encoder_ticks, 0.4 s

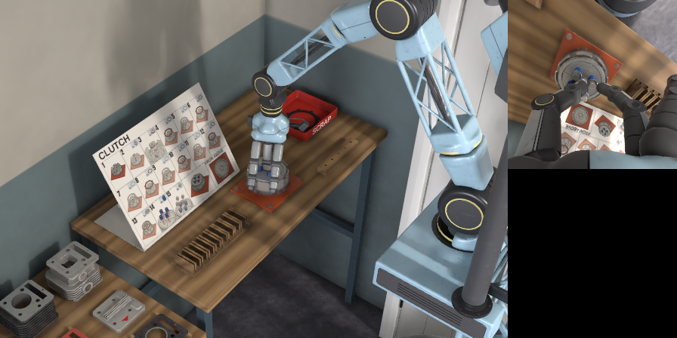R joints -9 24 -5 116 3 41 -117, 633 49 118, 0 0 -100, -48 88 0, 14, tips 0 -20 175, 30 124 157, 0 18 178, -30 124 157. Torso joints 487. Base. Camera -359 1367 1486, 48 -60 -65, -78 -63 1
1949,2319,1995,3363,2082,2510,721,14,0,-20,175,30,124,157,0,18,178,-30,124,157,487,0,0,2048

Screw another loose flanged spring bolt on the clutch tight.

2011,2324,2069,3364,2037,2503,400,15,0,-20,176,30,124,157,0,17,178,-30,124,157,487,0,0,2048
